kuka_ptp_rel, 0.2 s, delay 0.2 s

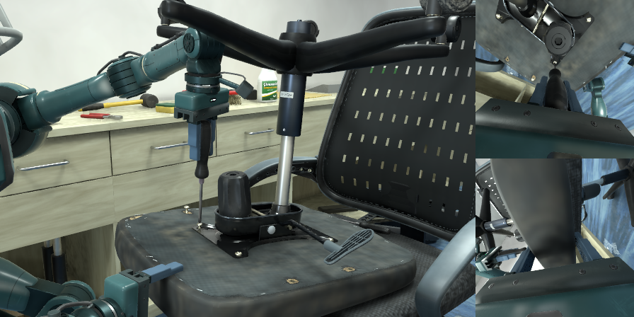R joints 18 51 -33 101 -45 28 7, 512 -163 609, 55 83 -9, -8 -6 -100, 73. L joints 109 2 -89 50 102 -110 -162, 535 37 803, -6 11 -99, -51 -86 -6, 30. Torso joints 62. Camera 667 -841 988, -7 97 -22, 100 7 -1

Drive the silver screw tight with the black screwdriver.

R: PTP_REL {A1 -0.15, A2 -0.11, A3 0.10, A4 -0.10, A5 0.04, A6 0.09, A7 -0.21}
R: GRIP(62.6)
L: PTP_REL {A1 0.71, A2 -0.15, A3 -1.72, A4 -0.16, A5 1.69, A6 0.83, A7 23.82}
L: GRIP(0.1)
SET_torso({t1 1.1})
